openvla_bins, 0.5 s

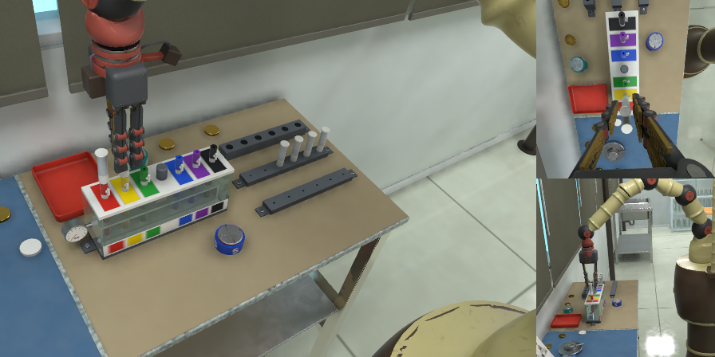R -235 -44 819, -15 71 69, 57 64 -52, 28. Camera 782, 16 -71 -69

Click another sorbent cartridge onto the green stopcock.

145 98 109 127 127 128 55
